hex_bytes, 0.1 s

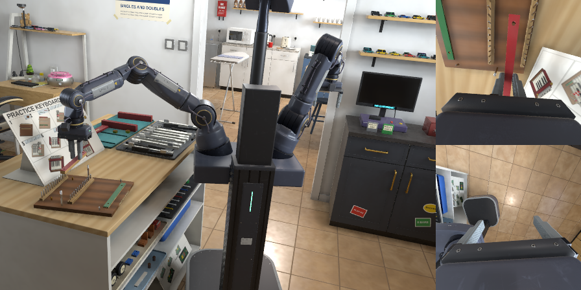R 584 435 1838, 0 100 0, 100 0 6, 110. L -497 580 1310, 0 100 1, -100 0 8, 17. Base. Camera 1544, 3 35 93, 100 -8 0

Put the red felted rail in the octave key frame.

8057FB7FF8008008000007FD805802800800800FFF7008567FE
